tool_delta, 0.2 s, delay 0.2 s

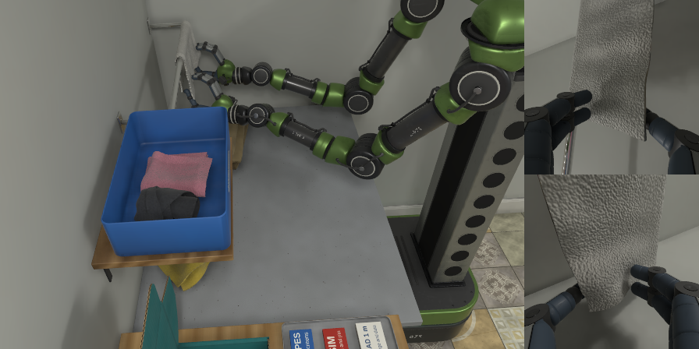R -249 736 1392, -82 -57 10, 58 -82 2, 42, tips 0 -29 144, 12 30 146, -12 30 146. L -238 734 1193, -76 -52 39, -57 82 -3, 45, tips 0 31 144, 12 -31 146, -12 -32 146. Base. Camera 1001, -2 68 73, 100 3 0

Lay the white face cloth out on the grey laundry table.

R499496498500500500470t500520494i500483497m500483496 L501505497500500500483t500492499i500508500m500507500 B500500500
